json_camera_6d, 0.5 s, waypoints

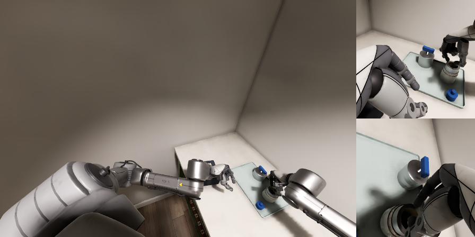R 505 372 629, 8 90 44, 23 -44 87, 7, tips 17 34 123, 18 68 124, 7 47 79, -11 43 70. L 264 324 582, 56 82 12, -57 49 -66, 13, tips 15 -30 134, 16 -71 135, 7 -47 81, -11 -43 71. Base. Camera 751, 0 -81 -59
{"right": {"position": [0.505, 0.372, 0.629], "rotation": [-0.970, -0.035, 0.242, 0.232, -0.444, 0.865], "gripper": 0.007, "thumb": [0.017, 0.034, 0.123], "index": [0.018, 0.068, 0.124], "middle": [0.007, 0.047, 0.079], "ring": [-0.011, 0.043, 0.070]}, "left": {"position": [0.264, 0.324, 0.582], "rotation": [0.599, -0.304, -0.741, -0.572, 0.486, -0.661], "gripper": 0.013, "thumb": [0.015, -0.030, 0.134], "index": [0.016, -0.071, 0.135], "middle": [0.007, -0.047, 0.081], "ring": [-0.011, -0.043, 0.071]}, "base": [0.000, 0.000, 0.000]}

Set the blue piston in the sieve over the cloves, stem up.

{"right": {"position": [0.564, 0.362, 0.574], "rotation": [-0.791, -0.574, 0.212, 0.518, -0.442, 0.732], "gripper": 0.007, "thumb": [0.017, 0.034, 0.123], "index": [0.018, 0.068, 0.124], "middle": [0.007, 0.047, 0.080], "ring": [-0.011, 0.043, 0.071]}, "left": {"position": [0.351, 0.363, 0.603], "rotation": [0.542, -0.338, -0.770, -0.616, 0.464, -0.637], "gripper": 0.013, "thumb": [0.015, -0.030, 0.134], "index": [0.016, -0.072, 0.135], "middle": [0.007, -0.047, 0.080], "ring": [-0.011, -0.043, 0.071]}, "base": [0.000, 0.000, 0.000]}
